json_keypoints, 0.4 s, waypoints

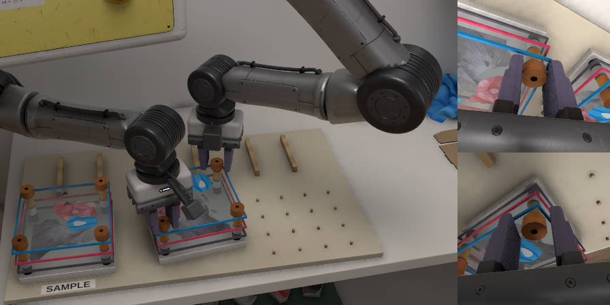R 96 -244 907, 0 -1 -100, -47 -88 0, 34. L -29 -105 906, 0 0 -100, -11 99 0, 24. Base. Camera -801 46 1628, 76 -26 -60, -33 -94 0
{"right": {"points": [95.9, -243.2, 1026.6, 108.8, -220.0, 906.5, 83.5, -267.6, 906.7]}, "left": {"points": [-28.5, -105.9, 1026.3, -31.1, -83.6, 906.4, -26.3, -127.2, 906.2]}, "base": [0.0, 0.0, 0.000]}

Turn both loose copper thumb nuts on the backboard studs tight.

{"right": {"points": [96.0, -242.8, 1025.8, 83.5, -219.3, 905.8, 108.7, -266.8, 905.9]}, "left": {"points": [-29.0, -105.6, 1025.4, -16.9, -80.9, 905.5, -40.8, -129.3, 905.3]}, "base": [0.0, -0.2, 0.000]}
